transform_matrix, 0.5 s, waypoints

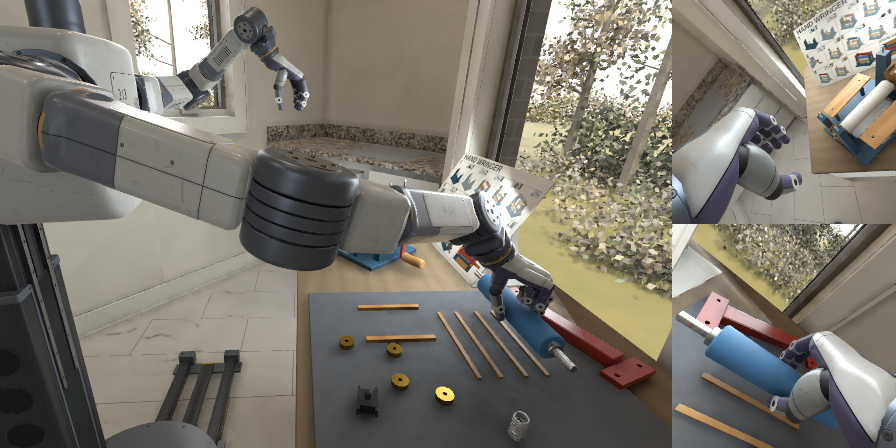R 769 -296 903, 11 -3 -99, 98 -19 11, 34, tips 15 21 124, 24 71 125, 6 71 125, -10 42 57, -22 42 52. L 472 350 1219, 0 0 -100, -98 -20 0, 42, tips 15 -18 125, 21 -75 125, 4 -76 125, -12 -76 122, -27 -78 109. Base. Camera 292 -714 1258, 28 89 -35, 96 -28 4
right matrix: 0.189 0.976 0.110 0.769 0.982 -0.187 -0.028 -0.296 -0.006 0.113 -0.994 0.903; gripper: 0.034; thumb: 0.015 0.021 0.124; index: 0.024 0.071 0.125; middle: 0.006 0.071 0.125; ring: -0.010 0.042 0.057; little: -0.022 0.042 0.052
left matrix: 0.201 -0.980 -0.004 0.472 -0.980 -0.201 0.004 0.350 -0.005 0.003 -1.000 1.219; gripper: 0.042; thumb: 0.015 -0.018 0.125; index: 0.021 -0.075 0.125; middle: 0.004 -0.076 0.125; ring: -0.012 -0.076 0.122; little: -0.027 -0.078 0.109
base: 0.000 0.000 0.000

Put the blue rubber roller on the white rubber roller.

right matrix: 0.189 0.976 0.111 0.768 0.982 -0.188 -0.026 -0.296 -0.004 0.114 -0.993 0.998; gripper: 0.020; thumb: 0.018 0.056 0.112; index: 0.022 0.052 0.120; middle: 0.005 0.055 0.119; ring: -0.011 0.042 0.056; little: -0.022 0.041 0.051
left matrix: 0.200 -0.980 -0.003 0.471 -0.980 -0.200 0.004 0.350 -0.004 0.002 -1.000 1.219; thumb: 0.016 -0.018 0.124; index: 0.021 -0.075 0.126
